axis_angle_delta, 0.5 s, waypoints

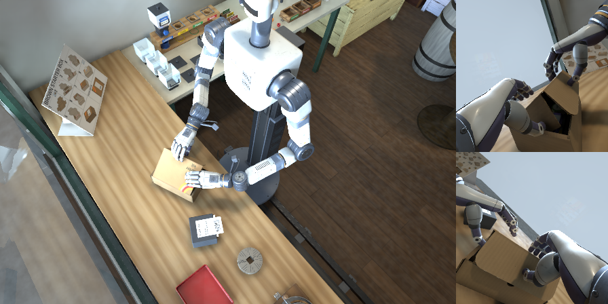R 436 -29 949, 43 18 -89, 82 34 46, 38, tips 15 20 124, 21 73 125, 4 73 125, -12 72 122, -27 71 109. L 449 77 917, 33 -64 -70, -69 35 -64, 68, tips 17 -8 125, 21 -90 125, 4 -91 126, -13 -91 122, -27 -92 108. Base. Camera 759 661 2244, -33 -39 -86, -77 63 2

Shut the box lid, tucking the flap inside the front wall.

right position: 1.2 0.8 -0.5; rotation: 0.39 -0.85 0.36 2.3; gripper: 3.8; thumb: 0.0 0.0 0.0; index: 0.0 0.1 0.0; middle: 0.0 0.0 0.0; ring: 0.0 0.2 0.0; little: 0.0 0.4 0.0
left position: 0.0 0.1 -1.2; rotation: 0.89 -0.29 -0.36 0.4; gripper: 9.0; thumb: -1.0 2.1 -0.5; index: 0.0 0.0 0.0; middle: 0.0 0.0 0.0; ring: 0.0 -0.1 0.0; little: 0.0 0.1 0.0
base: 0.0 0.0 0.0
